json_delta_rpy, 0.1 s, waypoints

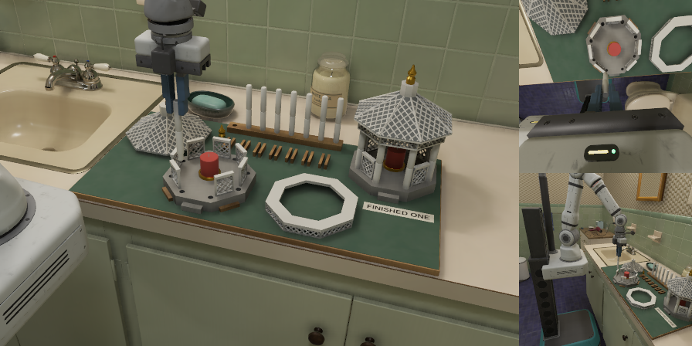R 362 -169 1010, 1 1 -100, 5 -100 -1, 11. Base. Camera -342 -560 1413, 78 27 -56, 34 -94 2

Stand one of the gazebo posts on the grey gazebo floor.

{"arm": {"position": {"x": -7.5, "y": -0.1, "z": -9.0}, "rotation": {"roll": -0.1, "pitch": 0.3, "yaw": 0.0}, "grip": 0.00}}
